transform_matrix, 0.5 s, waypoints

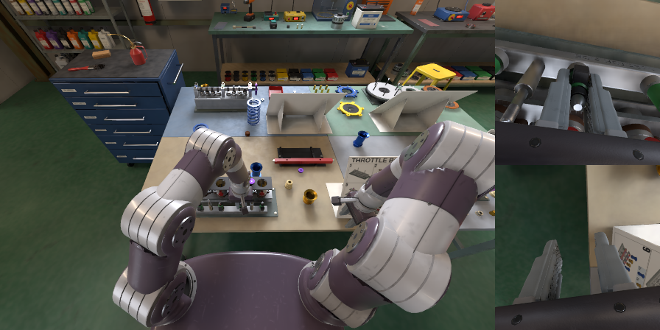R 286 -365 935, 0 1 -100, 99 12 0, 38. L 393 26 829, 0 0 -100, 0 100 0, 20. Base. Head 0 52. Camera 14 -1 1605, 62 0 -79, 0 -100 0
right matrix: -0.121 0.993 0.002 0.286 0.993 0.121 0.006 -0.365 0.006 0.002 -1.000 0.935; gripper: 0.038
left matrix: -1.000 -0.004 -0.001 0.393 -0.004 1.000 0.002 0.026 0.001 0.002 -1.000 0.829; gripper: 0.020
base: 0.000 0.000 0.000
head: -0.001 0.908

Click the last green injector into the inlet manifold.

right matrix: -0.121 0.993 0.000 0.287 0.993 0.121 0.006 -0.365 0.005 0.000 -1.000 0.935
left matrix: -1.000 -0.004 -0.002 0.394 -0.004 1.000 0.002 0.025 0.002 0.002 -1.000 0.832; gripper: 0.000
head: 0.001 0.908
